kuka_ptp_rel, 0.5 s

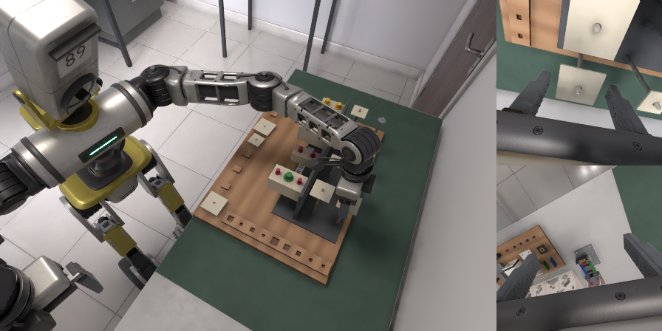R joints 150 36 -125 81 -47 104 -145, 420 -240 370, 0 0 -100, 0 100 0, 110. L joints 98 33 -85 46 84 -93 26, 621 336 176, 17 3 -99, -24 97 -1, 73. Torso joints 384. Base. Camera 671 -102 877, -37 41 -83, 74 67 0

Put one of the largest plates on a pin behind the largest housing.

R: PTP_REL {A1 -0.05, A2 0.03, A3 -0.02, A4 0.00, A5 -0.03, A6 -0.04, A7 -0.04}
L: PTP_REL {A1 3.48, A2 9.82, A3 0.52, A4 24.24, A5 4.18, A6 -6.59, A7 14.03}
